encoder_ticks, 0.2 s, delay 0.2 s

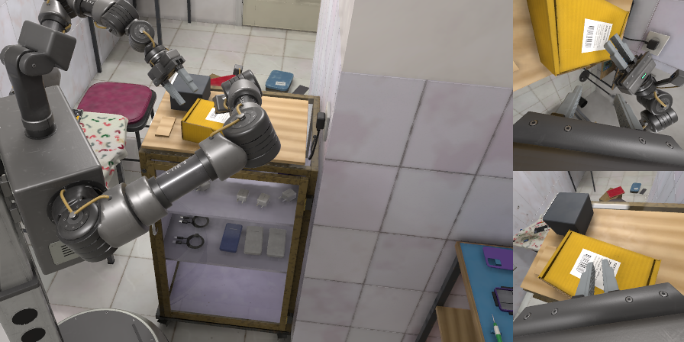R joints 113 9 -107 88 -31 16 -73, 580 113 1097, 15 69 -71, 98 -22 0, 14. L joints 131 57 -111 131 -32 12 33, 465 149 1160, 32 -74 -59, 41 -46 79, 59. Torso joints 698. Base. Camera -20 -1013 1970, 40 63 -66, 86 -50 5
3337,2156,835,3052,1697,2229,1216,14,3533,2702,785,3540,1689,2181,2429,59,698,0,0,2048

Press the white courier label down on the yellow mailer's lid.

3317,2144,834,3071,1702,2190,1222,14,3584,2691,797,3613,1683,2144,2525,60,698,0,0,2048
